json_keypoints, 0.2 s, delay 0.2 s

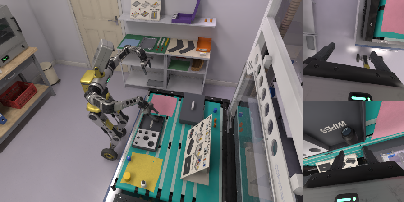R 584 -180 90, 67 -4 -74, 10 99 4, 58. L 404 320 181, 26 0 -97, -16 -99 -5, 110. Base. Camera 826 -1231 1370, -18 68 -71, 98 21 -4
{"right": {"points": [503.5, -174.9, 178.7, 579.8, -218.4, 88.1, 587.7, -141.3, 90.9]}, "left": {"points": [373.1, 319.9, 296.8, 393.8, 256.4, 177.8, 415.1, 384.5, 184.2]}, "base": [0.0, 0.0, 0.000]}

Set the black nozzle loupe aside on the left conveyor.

{"right": {"points": [501.9, -172.7, 175.3, 579.6, -216.4, 86.2, 584.5, -138.9, 86.2]}, "left": {"points": [373.2, 319.7, 296.8, 393.9, 256.3, 177.8, 415.2, 384.3, 184.2]}, "base": [-0.2, 0.0, 0.000]}
